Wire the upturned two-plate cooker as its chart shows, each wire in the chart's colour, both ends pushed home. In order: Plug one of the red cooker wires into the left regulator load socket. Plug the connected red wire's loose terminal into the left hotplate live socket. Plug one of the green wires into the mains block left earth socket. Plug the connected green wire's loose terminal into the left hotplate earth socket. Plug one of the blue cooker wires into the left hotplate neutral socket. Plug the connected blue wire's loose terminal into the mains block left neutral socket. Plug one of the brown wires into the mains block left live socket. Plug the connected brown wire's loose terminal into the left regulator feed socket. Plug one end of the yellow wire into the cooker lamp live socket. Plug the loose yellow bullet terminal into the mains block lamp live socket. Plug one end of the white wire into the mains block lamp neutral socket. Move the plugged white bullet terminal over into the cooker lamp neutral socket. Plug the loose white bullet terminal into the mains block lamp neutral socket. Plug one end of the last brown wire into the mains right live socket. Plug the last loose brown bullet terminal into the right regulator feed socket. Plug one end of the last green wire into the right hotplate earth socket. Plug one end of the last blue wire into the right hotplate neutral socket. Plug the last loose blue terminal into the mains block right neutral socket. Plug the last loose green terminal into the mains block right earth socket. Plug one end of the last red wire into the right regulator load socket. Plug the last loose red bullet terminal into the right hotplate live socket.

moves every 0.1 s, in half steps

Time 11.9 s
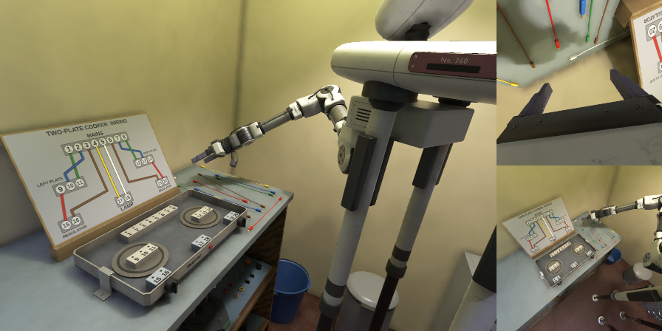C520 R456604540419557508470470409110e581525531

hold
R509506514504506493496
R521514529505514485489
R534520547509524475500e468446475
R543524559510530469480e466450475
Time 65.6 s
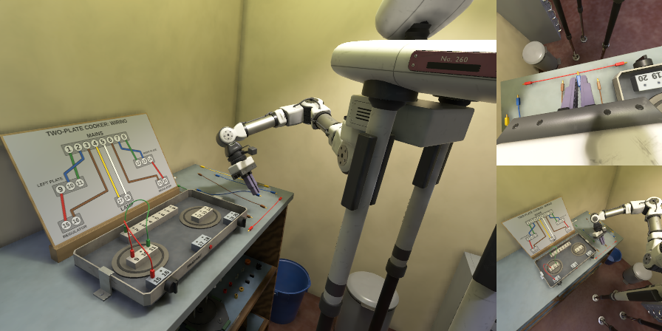C520 R517607484554579471454499411007e566538533

R465394459509498526500e509430485
R464392456509498528500e509432483
R464392456509500528500e507452487
R464392456509498528500e500468490
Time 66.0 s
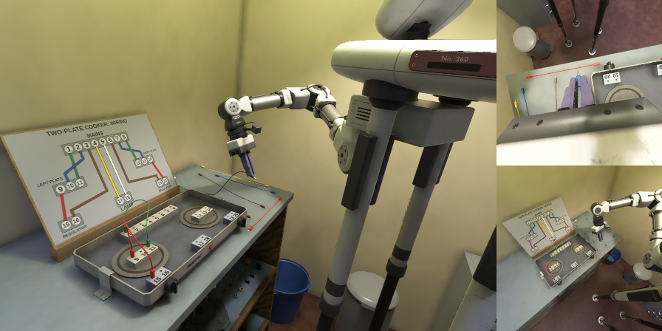C520 R510585475538590478456496410007e568525529

R463394458509498528500e494470487
R465396452511498529500e482478486
R464400444511498529500e477472483
R464410432513498529500e461476480
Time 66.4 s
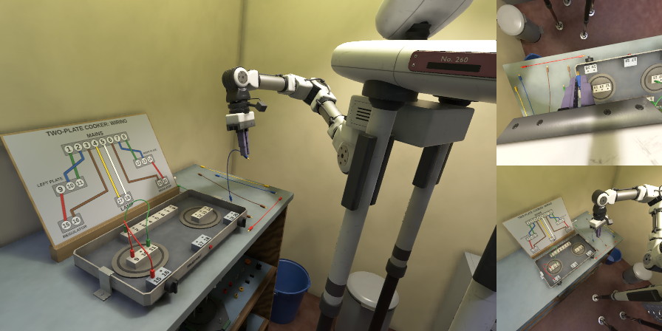C520 R504567467521596485458495409007e565520527

R465424420512498531500e448480475
R468448404512498531500e427500476
R470472392512498531500e421492466
R465500389512498531500e410498458
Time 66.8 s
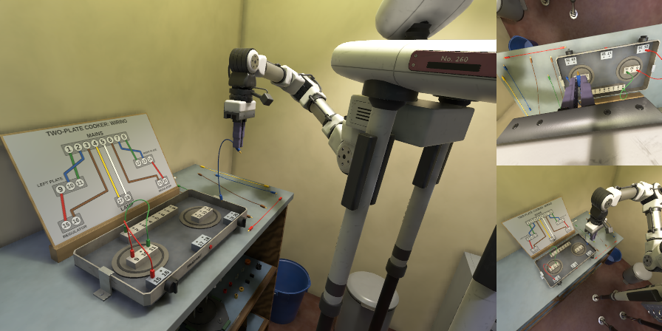C520 R497556446498600495461495408007e552517521

R458520394512496531500e402508450
R445540406512496531500e400520448
R432554419512496531500e404528447
R423566434513498529500e415532447
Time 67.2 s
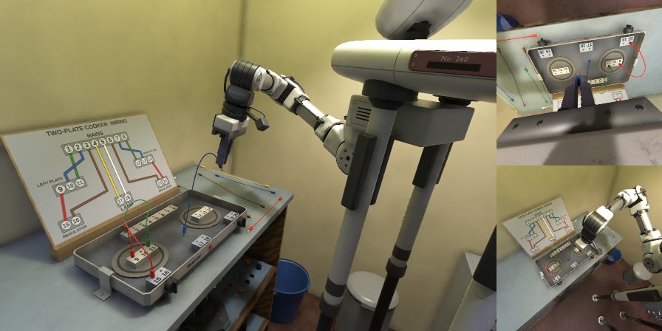C520 R485564428477597504464495407007e533519510

R419572445513498529500e428528449
R417576453513498529500e441518448
R415578457513498529500e446512445
R414578459513498529500e446514441
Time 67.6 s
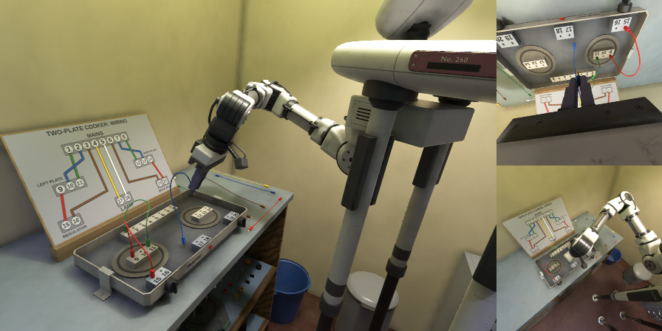C520 R471577419461592510466496406007e520523499

R414578459513498529500e447520439
R414580459513498527500e448526435
R416578461515498527500
R421572464513498525500
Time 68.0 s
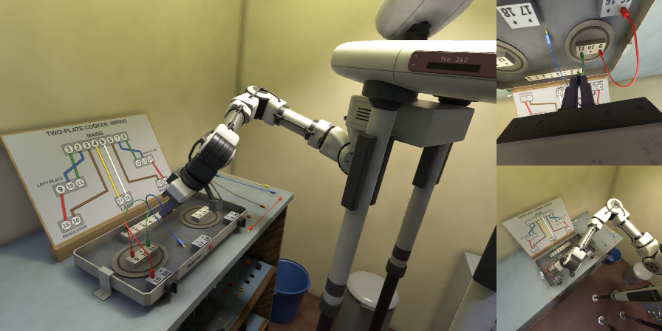C520 R452594409443580519468499405007e509528485

R431566468512498523500
R443560477509498518500e471532451
R458554484508498514500
R475552493504500509500
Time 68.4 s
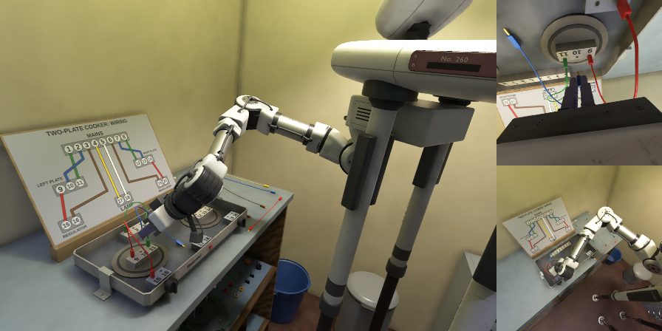C520 R442605404434572522469501405007e502535475

R488548498503500505500
R495532503
hold
hold
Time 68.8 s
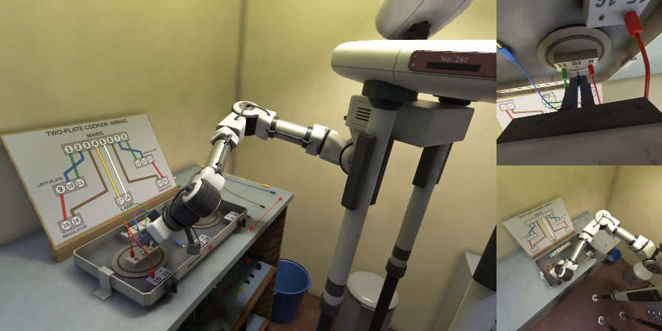C520 R441610404433570523469501405007e501539473

hold
hold
hold
hold
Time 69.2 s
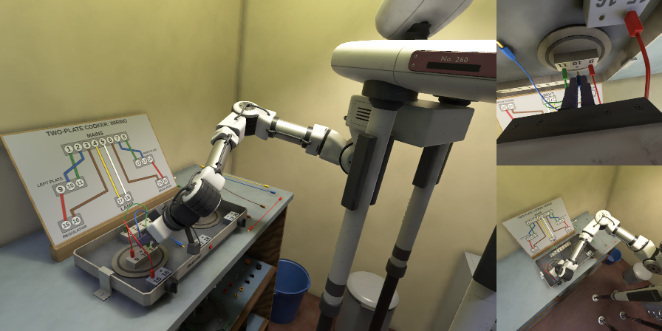C520 R441610404433570523469501405007e501539473

hold
R500502500
R500504500
R500506500
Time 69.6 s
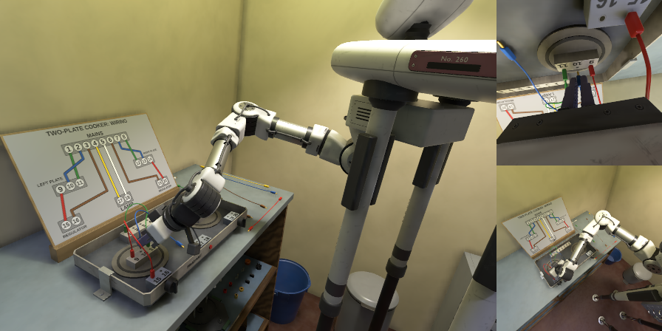C520 R441611404433570523469501405007e501540473

R500508500
R500510500e500498500
R500510500498500500500
R500510500
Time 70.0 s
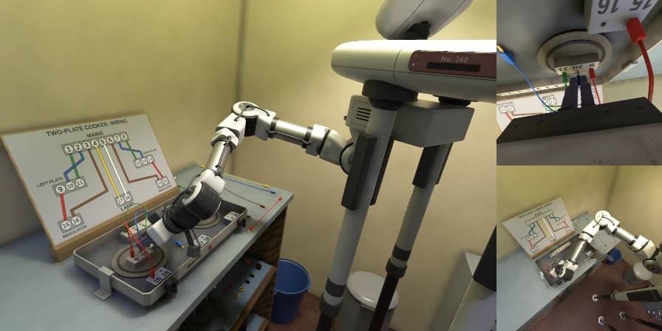C520 R441612404433571522469501405007e501540473

R500514502
R500514502
R500516502
R498520502
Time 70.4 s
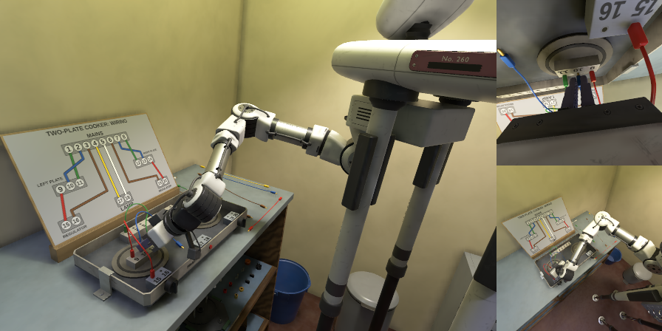C520 R441613404432570522469500405007e501541473

R498522502
R498526502
R498530502
R498532502
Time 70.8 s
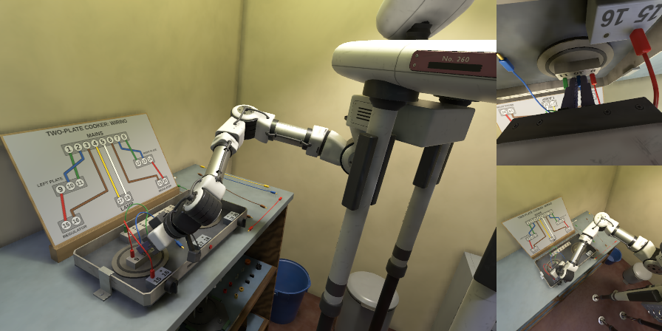C520 R441615404431569523469500405007e500542472

R500532502
R498502500500500498500
R498502502499500496500
hold
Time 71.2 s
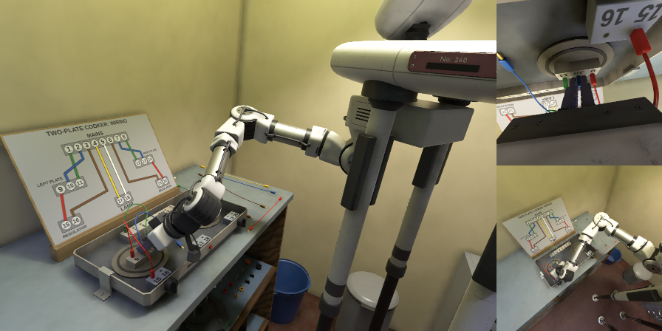C520 R441615404432570523469500405007e500543472

hold
hold
hold
R500500502500500498500
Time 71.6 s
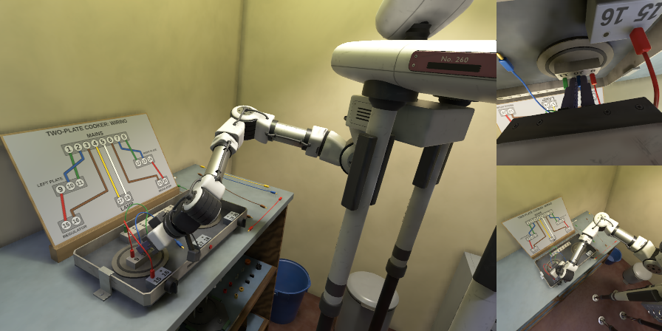C520 R441615404432570522469500405007e500543473

R500498502
R500498502500500498500
hold
hold
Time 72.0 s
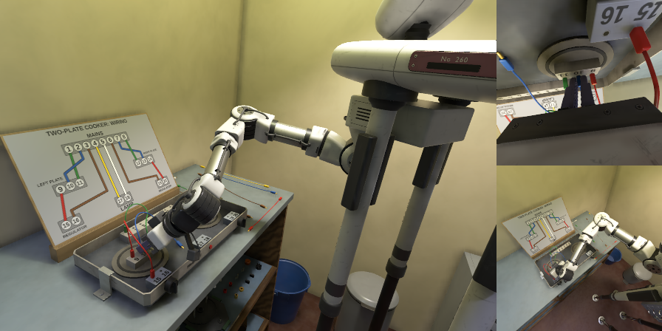C520 R441615404433571522469501405007e500543473

R500498502500500500510
R500498502500500500509
hold
R500498500
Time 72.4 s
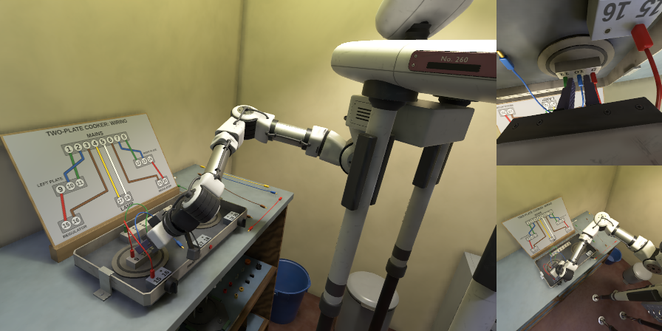C520 R441614404433571522469500405017e501543474

R507490497
R518472493500500498500e502480498
R529452489498500498500e506468501
R533438486497500495500e508462502
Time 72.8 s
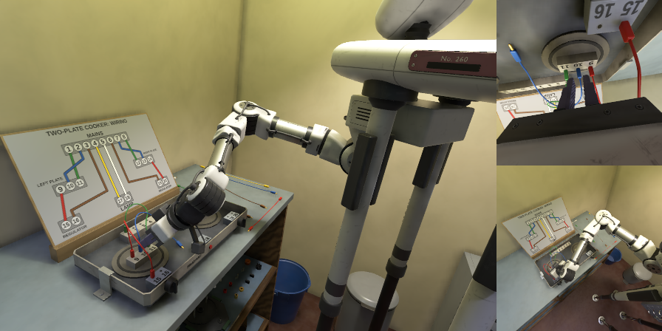C520 R444609403433571522469500405016e501539474

R530432492492500486500e513464517
R525424499486502469500e519468530
R521424508479504451505e521480541
R516426513473504440500e517496538
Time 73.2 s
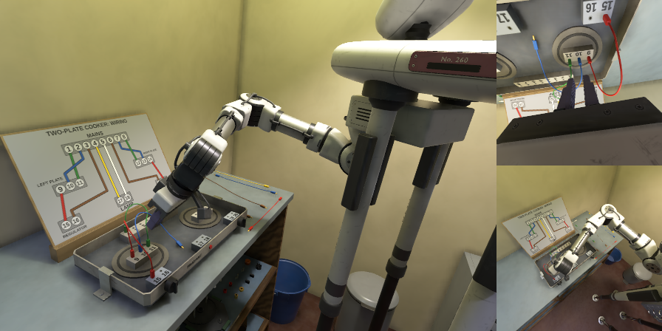C520 R450595402448584516468498405016e504533479

R511426518470510435510e510502524
R510424524472516435500e503500507
R510420534478528445505
R513420547488540459500
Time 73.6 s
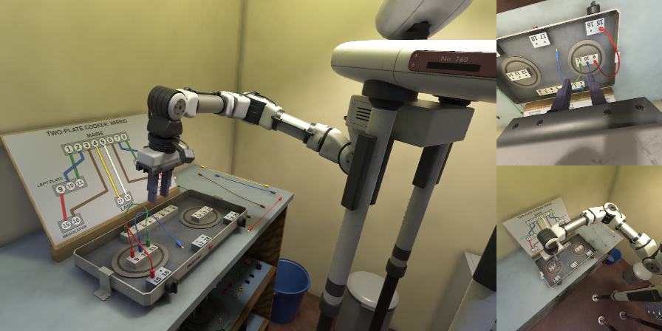C520 R452578408492600501453497412031e506533482

R514446562492550476500
R514492574494556489500
R514542572489554494500e534526574
R511574559478548489500e536552578
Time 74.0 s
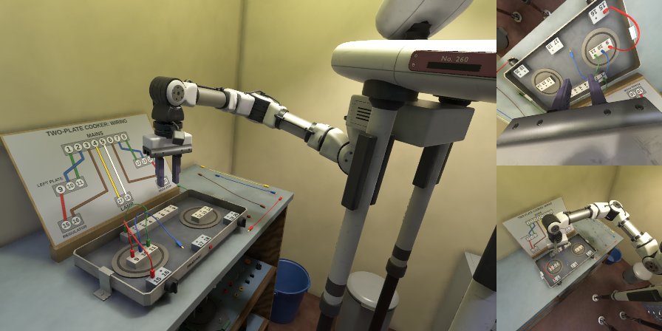C520 R455576420500600497427498431031e510533491

R510588541463536481500e531582571
R508590530453524468500e524608556
R508588520448514461500e521618539
R508586512447508459500e513622517
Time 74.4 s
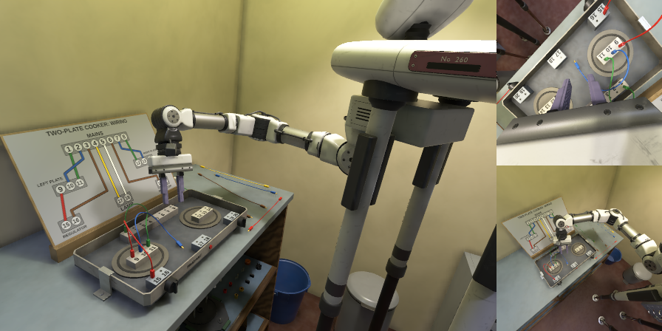C520 R457596427519591463414497448031e516552503

R510584500458502467500e511606504
R513580488475500481500e509574498
R514574482491500492500
R509560483496500497500
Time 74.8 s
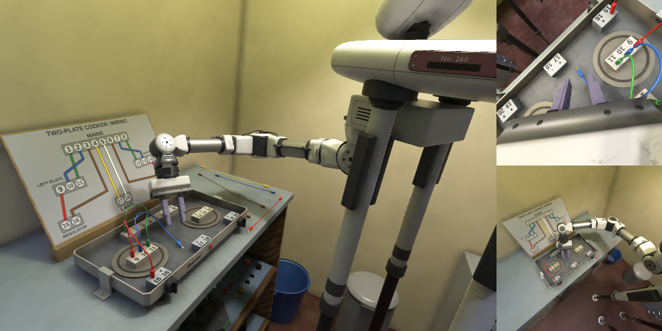C520 R459611425530580449414500449031e517569503

R506542489
hold
R500504500
hold
hold
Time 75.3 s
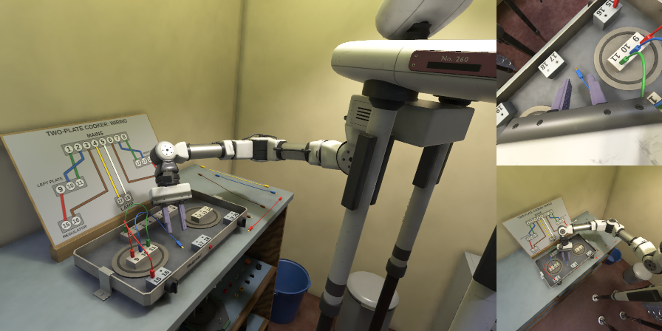C520 R459615424530580448414500449031e518572502

R503508494506506501500
R509518487513510505500
R512526482517514507500
R512528480515514509500
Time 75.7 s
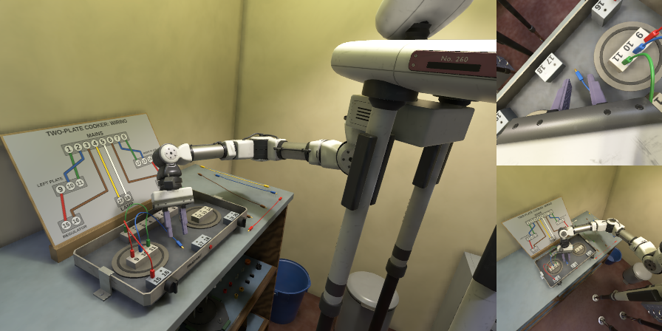C520 R461618422525584453411501454031e518572503

R509526483509510506500
R506520489
R503510494502500500500
R500504498
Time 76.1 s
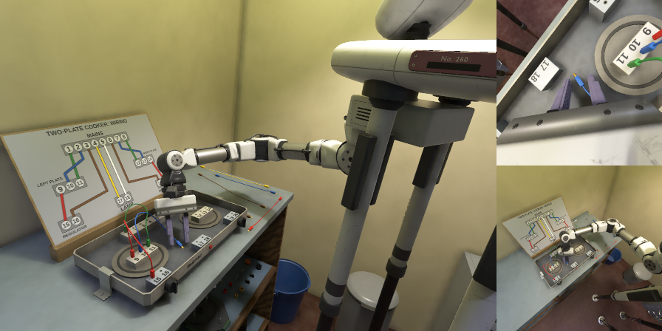C520 R462622420521587455409500458031e519573504

hold
R500500500500500500469
hold
hold
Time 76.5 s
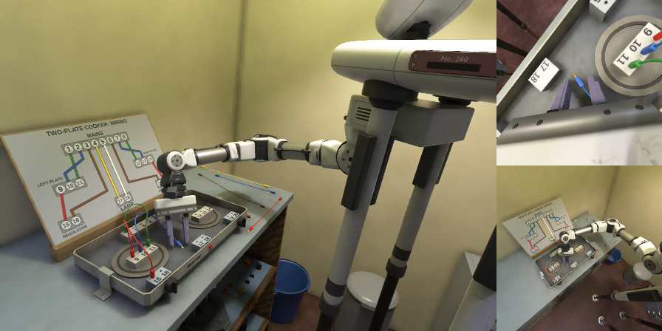C520 R462622420521587456409500458031e519572504

hold
hold
hold
hold
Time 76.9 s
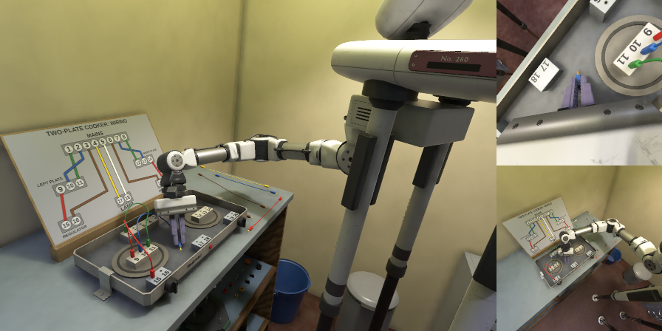C520 R462622420521587456409500458008e519572504

hold
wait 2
R500478500e496482501
R500456502e497468506
R497434506500498502500
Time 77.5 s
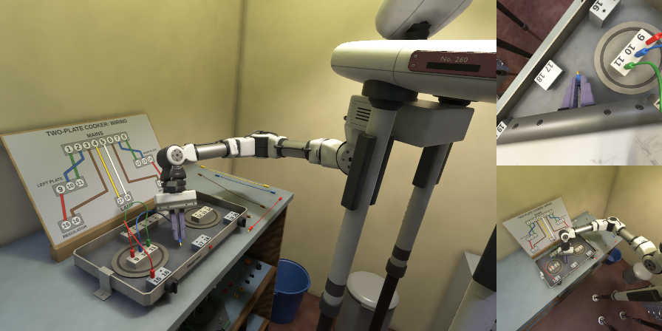C520 R462616420521587456409500458007e518569504

R494426509500496502500
R487414514500486510500
R481406515502474519500
R477408512503458527500e486446489
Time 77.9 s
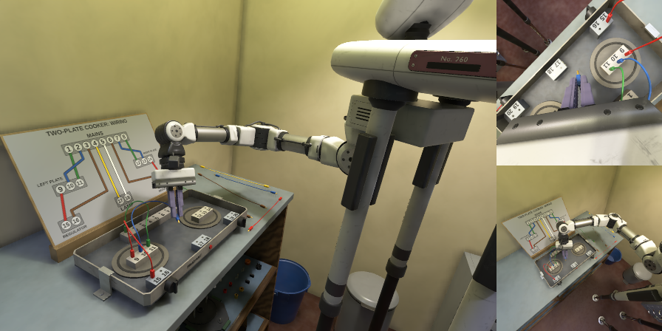C520 R459599423518589459416493447007e517561504

R474414507504448533500e481444482
R474422507503440535500e485450483
R475428505501436535500e485458481
R476436506500432531500
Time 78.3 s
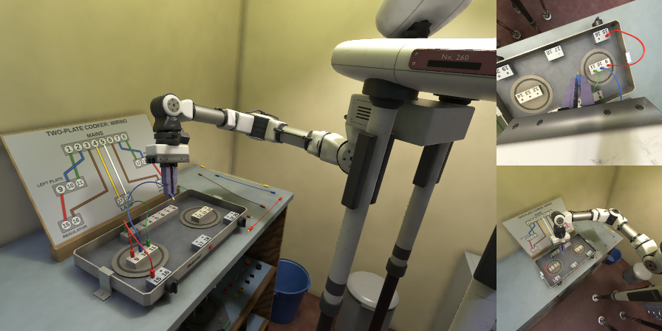C520 R454584424512593466448477418007e514551501

R475444505500430531500
R472450507499430528500
R470458506497430528500
R468468506495430526500e486486477
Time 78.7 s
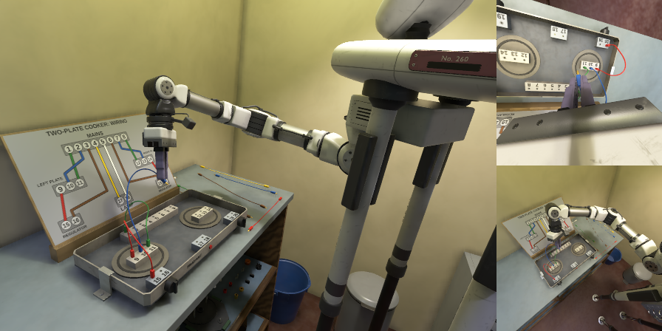C520 R449574425510595470498470405007e511548496

R464478507495430526500e485488475
R460490508493428525500e485496475
R456504508491428525500e485508475
R458518508487430524500e486518479
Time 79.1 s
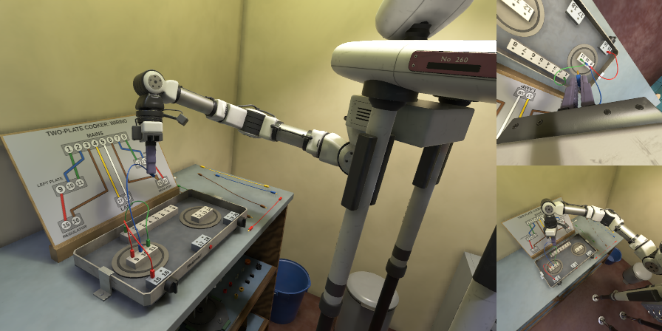C520 R441573427509595469547469418007e508547490

R464528507485430524500e492528486
R470536506483430525500e495532493
R473544505480432527500
R475552505479434526500
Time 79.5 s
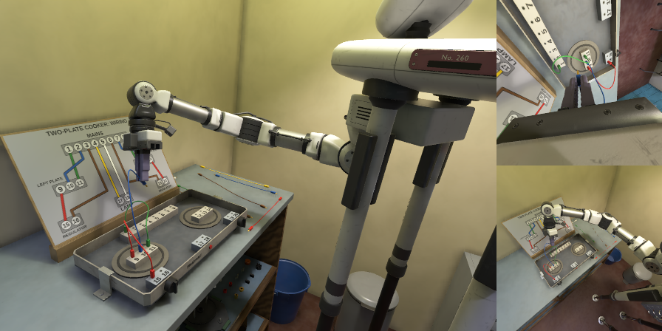C520 R435579428510592463580471448007e506553488

R476558506474436528500
R476564506468438528500
R477568504464442530500
R477570504462450527500
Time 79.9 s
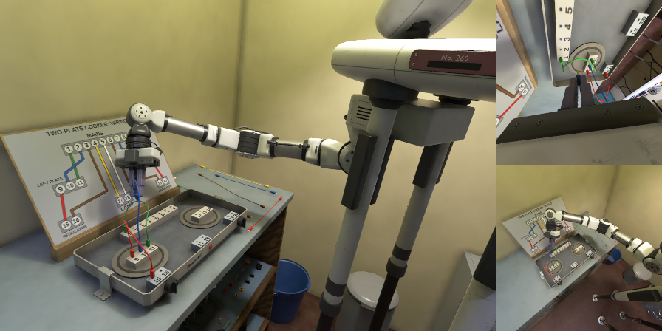C520 R430593429512583446599484498007e506564487

R479566504462458527500
R483560503467468522500e500542488
R487554502474478517500
R492550500486488509500
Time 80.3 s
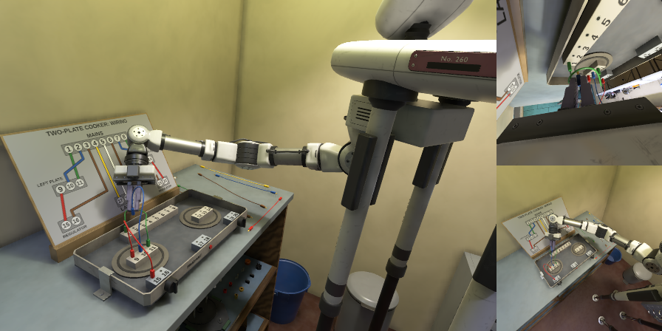C520 R427603429514573433598498518007e506574484

R496546501493494505500
R498530500
hold
hold
hold
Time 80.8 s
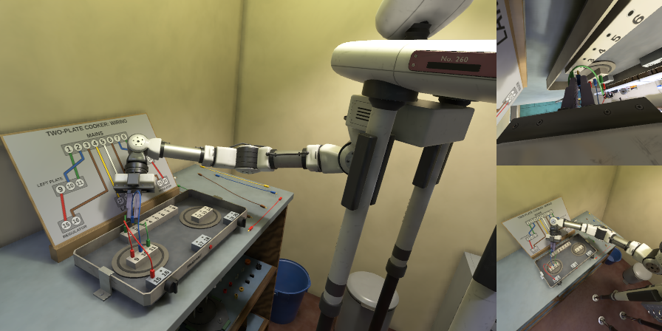C520 R426610429515571431598500521007e506577482

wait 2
R502504502
R502506502
R500508502500498502500
R500508500
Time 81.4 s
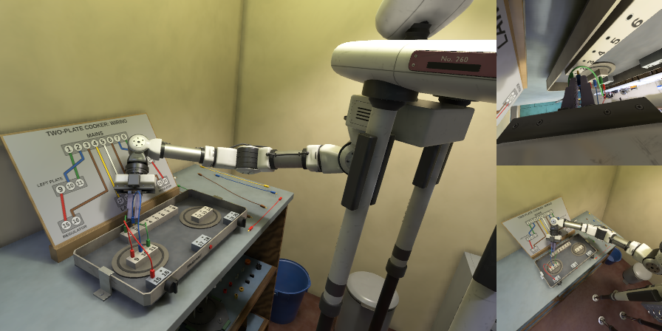C520 R426611430514571431598501521007e507577483

R500510500
R500512500
R500514500
R500514500
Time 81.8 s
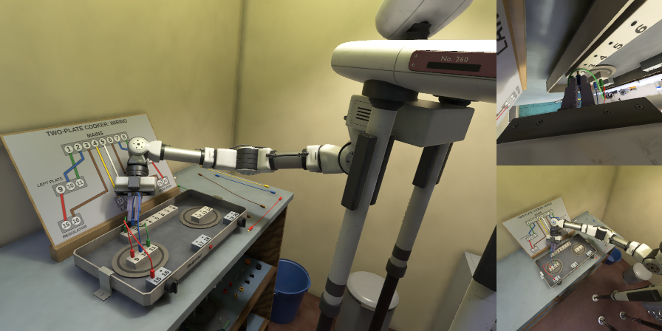C520 R426612429514571431598501522008e507578482

R500516502
R500518500
R500522500
R500524500
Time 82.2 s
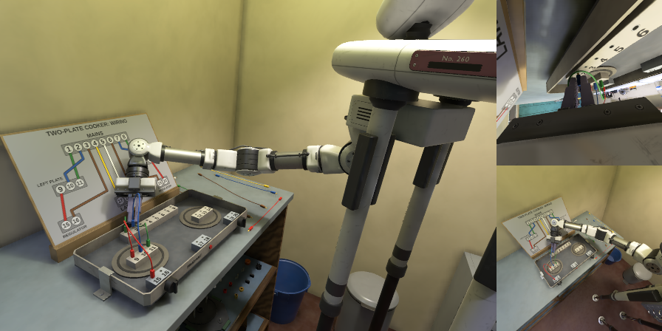C520 R426613429514570430598502522007e507579482

R500528500
R500530500
R500530502
R500536502
